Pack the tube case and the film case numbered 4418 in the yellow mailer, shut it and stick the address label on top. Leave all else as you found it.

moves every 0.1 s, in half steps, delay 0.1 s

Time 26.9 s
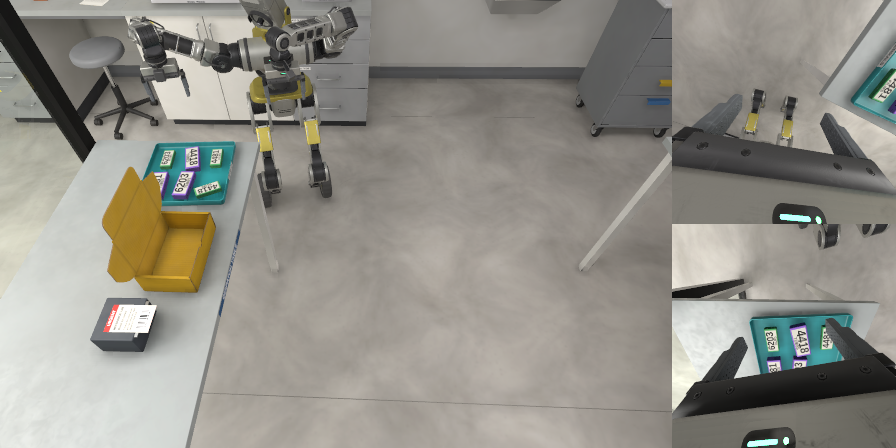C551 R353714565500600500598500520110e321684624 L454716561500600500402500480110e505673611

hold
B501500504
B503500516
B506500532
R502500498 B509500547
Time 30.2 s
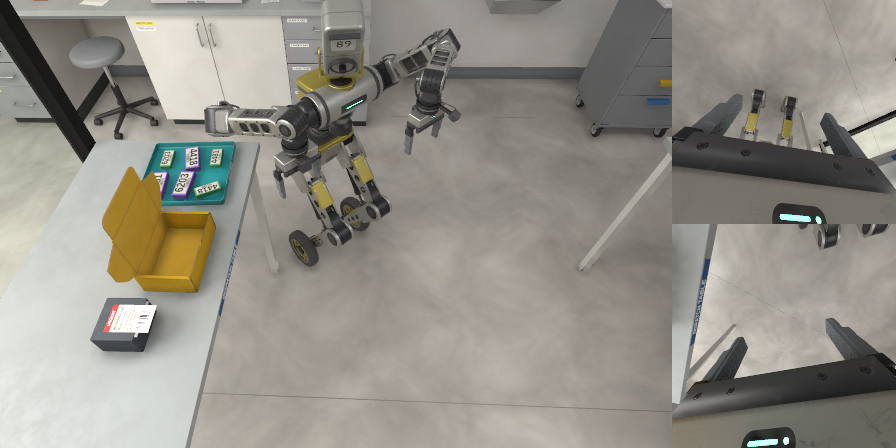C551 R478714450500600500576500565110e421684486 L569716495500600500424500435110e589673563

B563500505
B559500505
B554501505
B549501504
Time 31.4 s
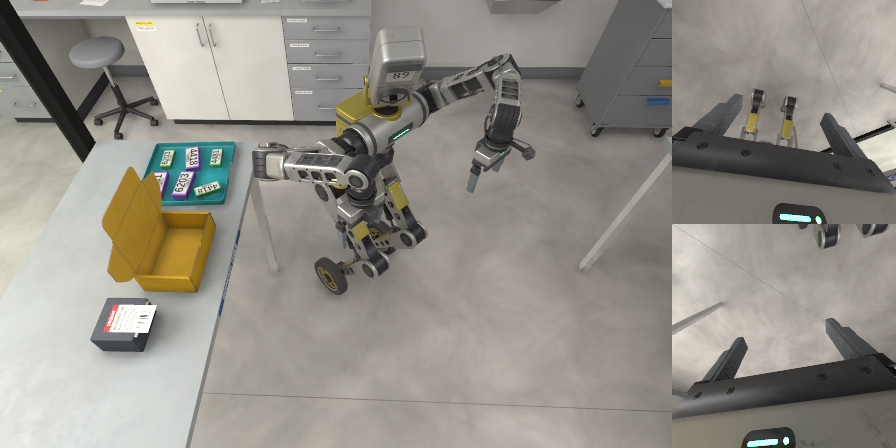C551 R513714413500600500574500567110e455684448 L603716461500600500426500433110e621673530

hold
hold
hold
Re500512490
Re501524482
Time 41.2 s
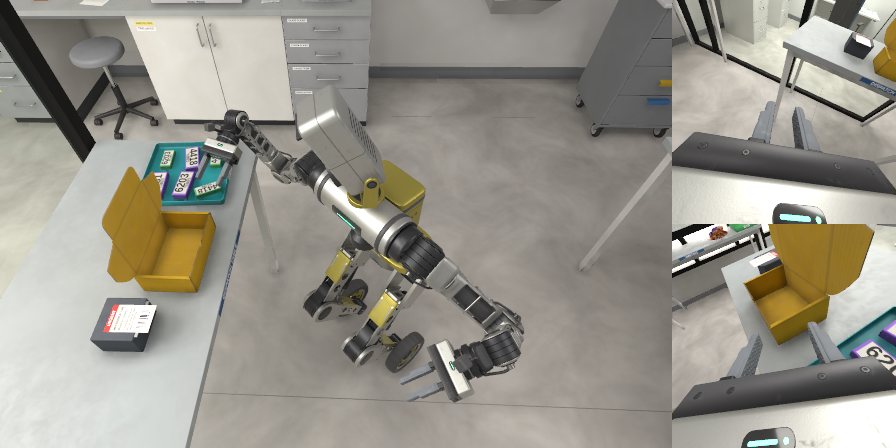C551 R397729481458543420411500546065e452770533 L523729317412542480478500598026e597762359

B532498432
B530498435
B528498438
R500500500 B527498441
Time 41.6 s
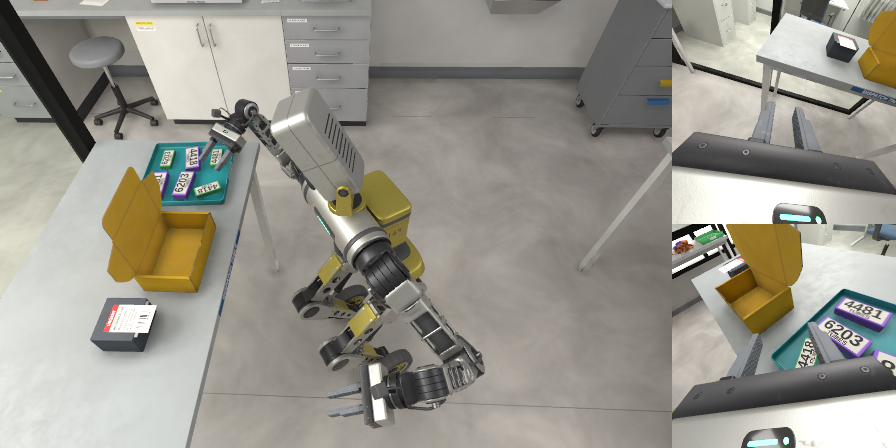C551 R395729498443543430423500563065e460770539 L485729312409542499499500600026e566762339

B525499445
B523499450
L502500498 B521499455
B519499459
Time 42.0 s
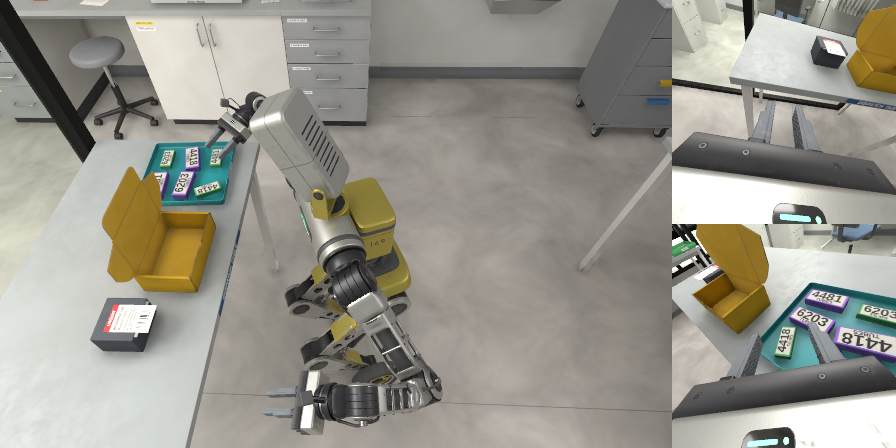C551 R397729513432543440434500575065e466770542 L455729314410542513515500599026e540762328

R498500498 L502500500 B516500463
B514500468
B512500473
B510500478
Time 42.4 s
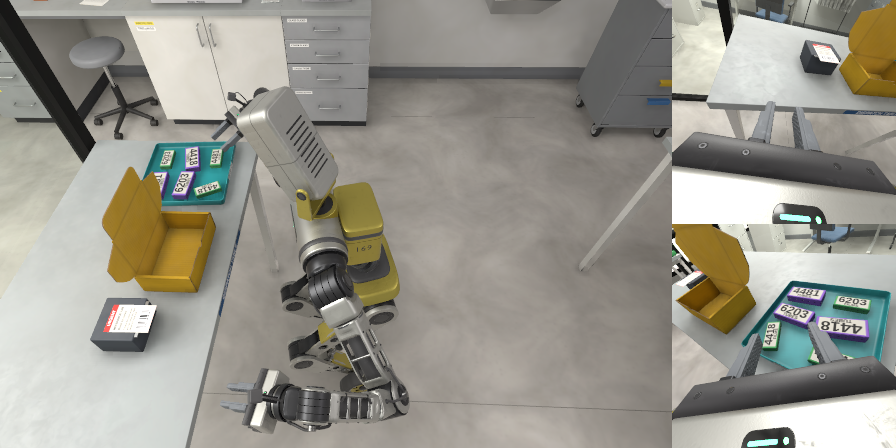C551 R398729521426543448442500582065e471770543 L436729318412542523525500597026e523762323

B508500484
L502500498 B506500489
B503500494
hold
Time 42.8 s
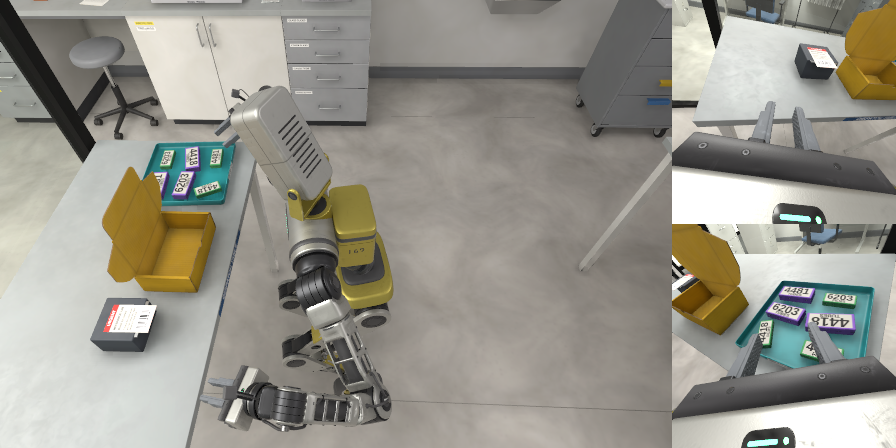C551 R399729525424543451446500584065e472770544 L427729320413542527530500596026e517762322

R500500500
hold
hold
hold
Re493504497
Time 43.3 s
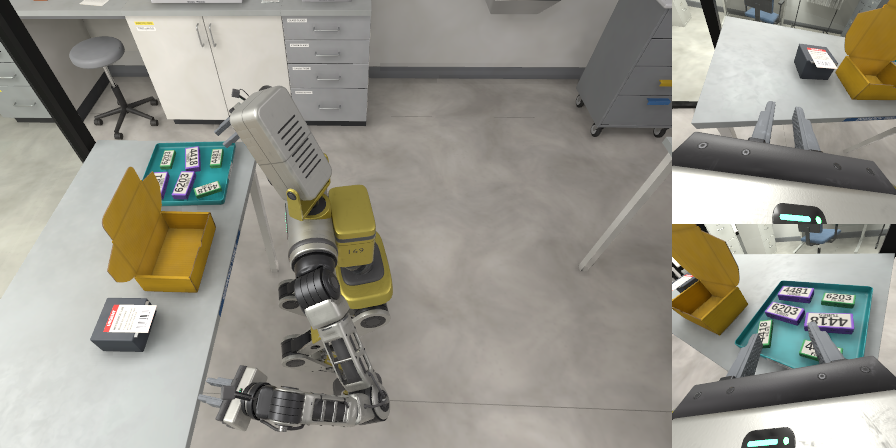C551 R399729525424543451446500584065e472770544 L427729320413542527530500596026e517762322

Re473510491
Re460514486
Re454514483
Re455512481
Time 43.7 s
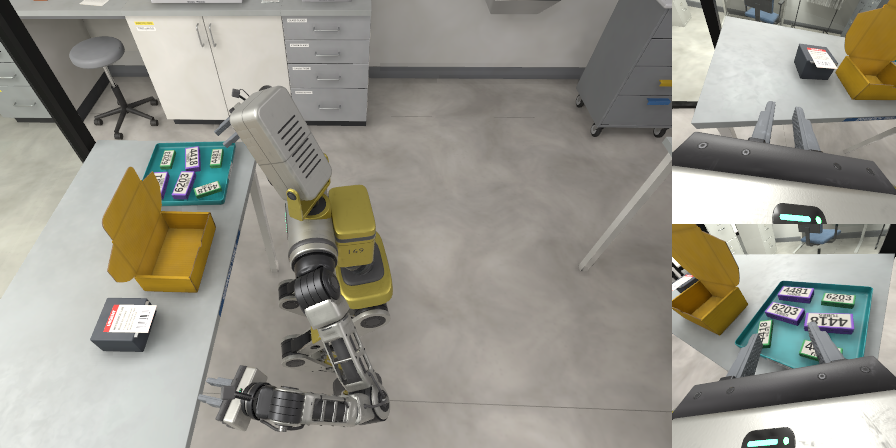C551 R399729525424542451446500584065e465773541 L427729320413542527530500596026e517762322

Re458510484
hold
hold
hold
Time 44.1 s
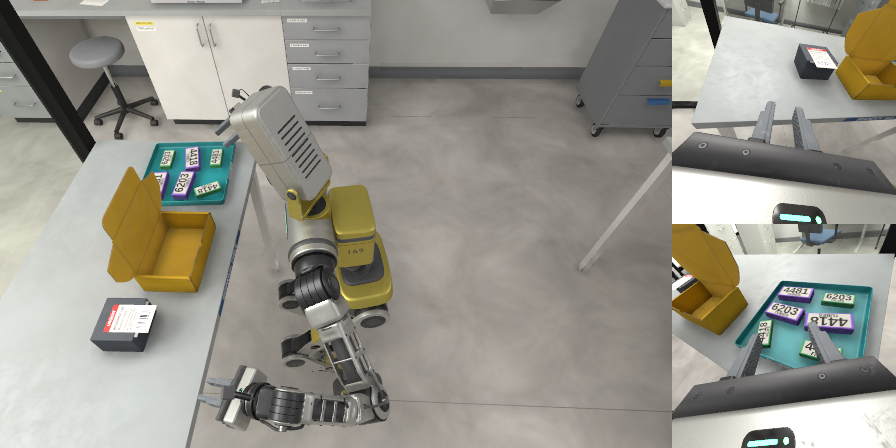C551 R399729525424542451446500584065e459774539 L427729320413542527530500596026e517763322

hold
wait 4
R488498500502490502500e506492509
R473496501503478505500e514480521
R457494502505462507500e513460537
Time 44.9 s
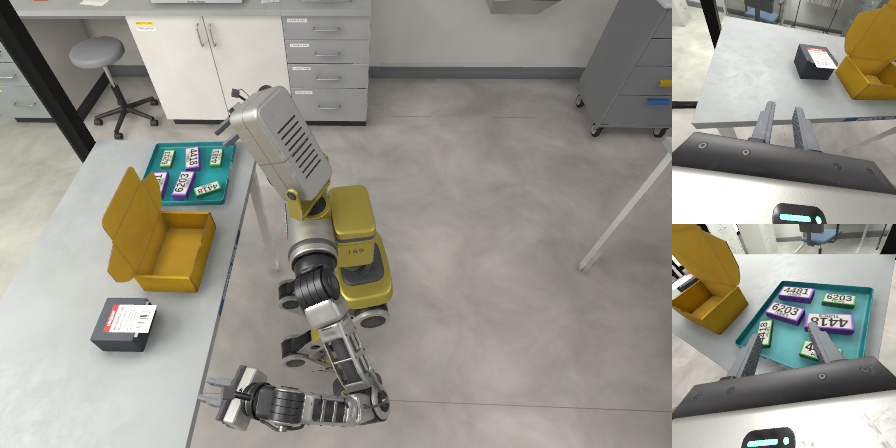C551 R398729525426542448442499581065e461772541 L427729320413542527530500596026e517762322

R442492503506448509500e492444543
R436494506508442510500
R436496506514444511500
R446502508519452508500
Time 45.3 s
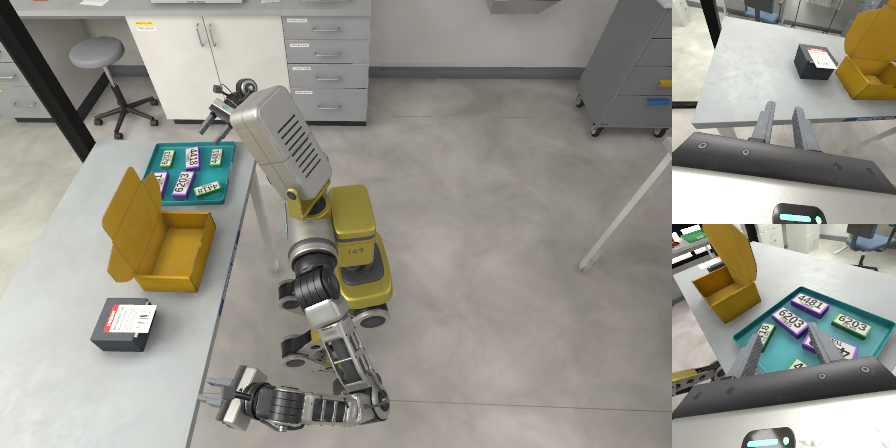C551 R385727526448542425416491553065e455757550 L427729320413542527530501596026e517762322

R456506508523462507500e475408536
R464506507524468505500
R472506507524476505500
R476506506522484504500e491432513
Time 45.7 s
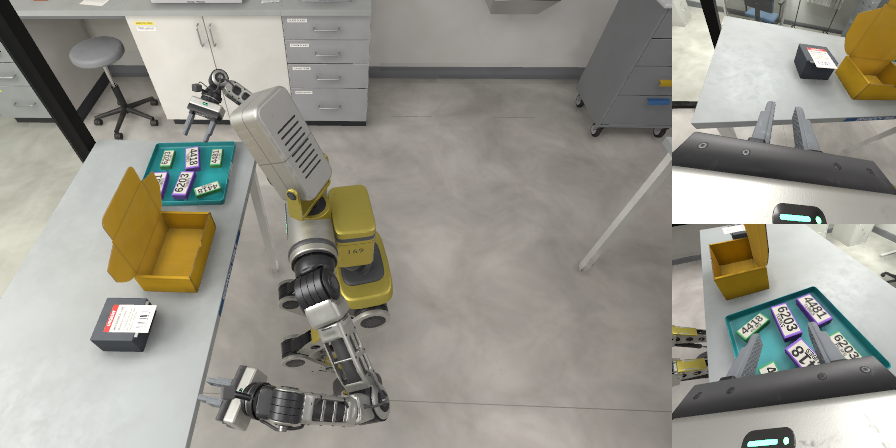C551 R376729528469553421405481525065e451738557 L427729320413542527530500596026e517763322

R480510506520486502500e487446506
R482512511522486502500e467474493
R475516511530484504500e445500479
R470520508538482503500e438498474
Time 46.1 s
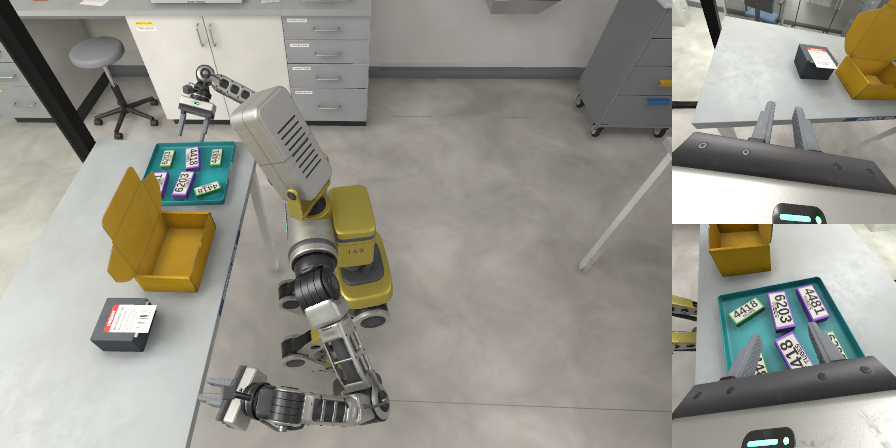C551 R372731530476565428404475510065e444731555 L427729320413542527530501596026e517762322

R469520510544482503500e447482477
R473522513548484503500e464474485
R477528514549484499500e472474486
R483534513544486494500e476480487
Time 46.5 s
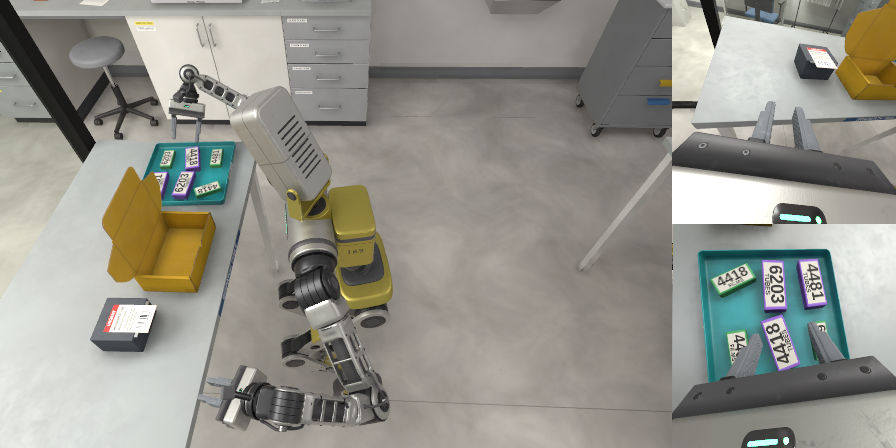C551 R365736532483585451404474488065e434727551 L427729320413542527530500596026e517762322

R492536509529490487500e483484491
R503536505516494483500e485492491
R504522503e493496497
R502508500501500496500
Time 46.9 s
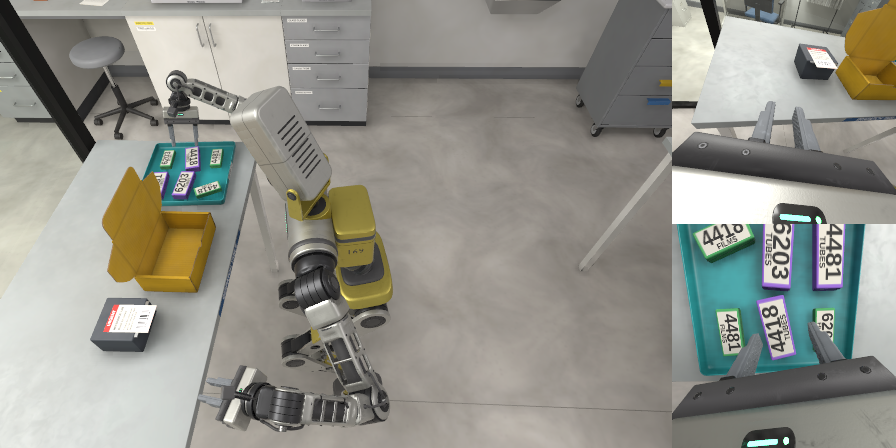C551 R364743534495594467404487477065e431724549 L427729320413542527530500596026e517762322

hold
hold
R503518496500500492500
R507536495499500484500e494500497
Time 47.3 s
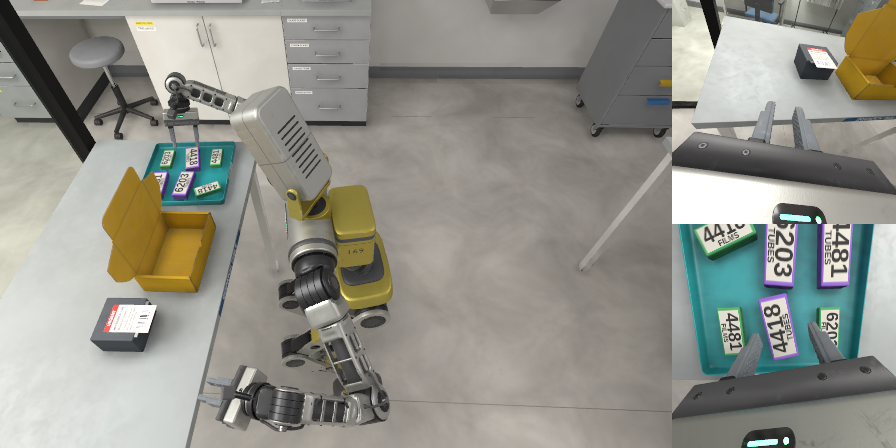C551 R364744534496594467403488478065e431725549 L427729320413542527530500595026e517763322

R507554495500500482500
R507560495499500485500
R505554497500500492500
R502540500
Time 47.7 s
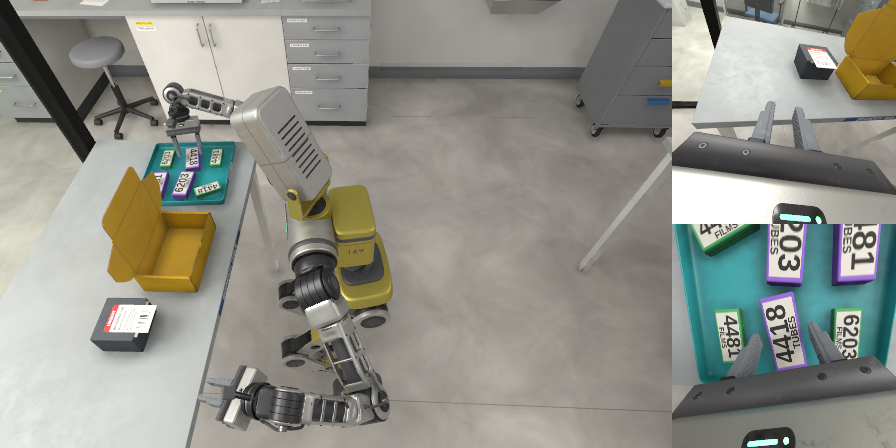C551 R366755533507594467403500478065e431727549 L427729320413542527530500596026e517763322

R500522500500500500500
hold
hold
R500498500500500500481
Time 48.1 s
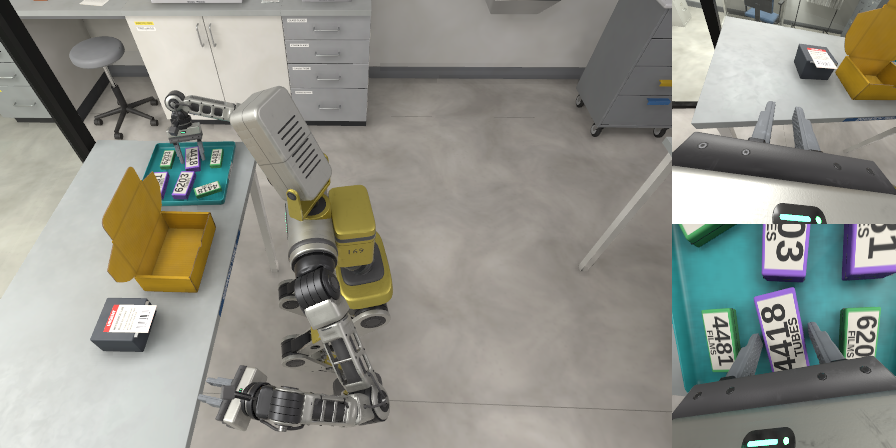C551 R366760533508594467403500478065e431728549 L427729320413542527530500595026e517763322

hold
hold
hold
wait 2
R500484500500500500505
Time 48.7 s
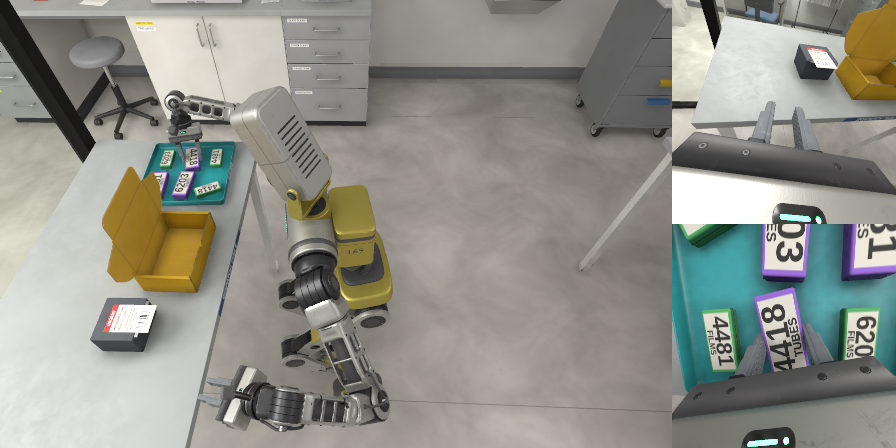C551 R366759533508594467403500478049e431728549 L427729320413542527530500596026e517763322

R502462500
R503434494500502500500e491472496
R505416487500506500500e493456497 Le502500502
R512416460500518500500e504462503
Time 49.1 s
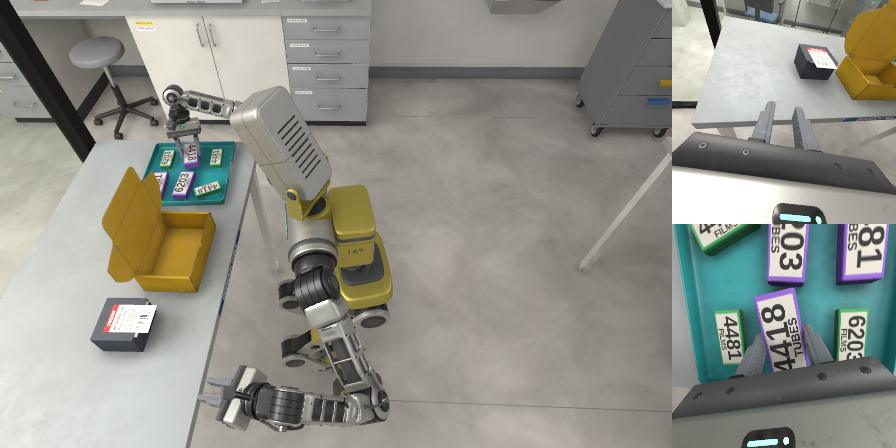C551 R366749532507594467402500479049e430722548 L427729320413542527530501596026e517762322

R522428427500532500500e515480509
R533450403500544500500e522494514
R538472389498552500500e522500514
R539482385498554500500e515500509
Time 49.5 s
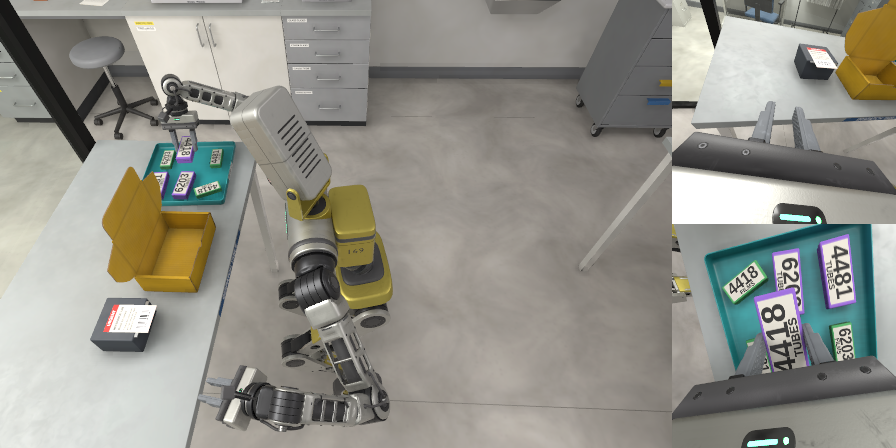C551 R372736515498594467400499505049e434720551 L427729320413542527530500596026e517762322

R539486383498554500500e502492500
R537486383498554500500
R535486383498554500500
R529488381498554500500
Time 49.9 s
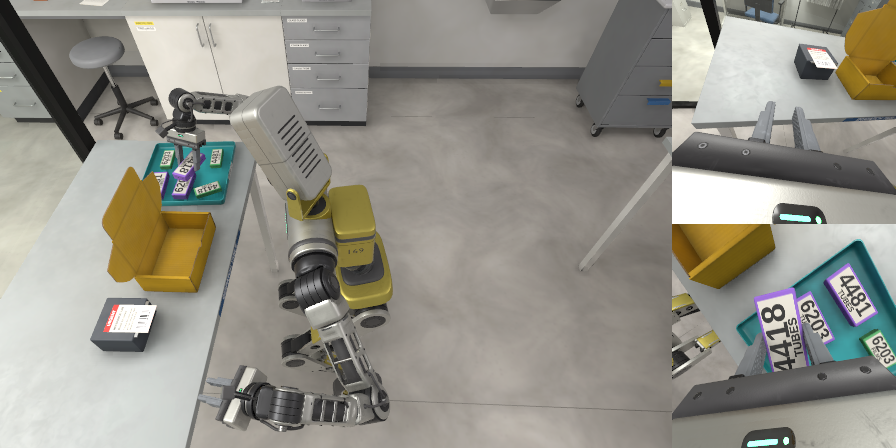C551 R380732490485594470410499544049e431718549 L427729320413542527530501596026e517762322

R523492382498554500500
R514496385498554500500
R506498385498554500500
R498502384498554500500
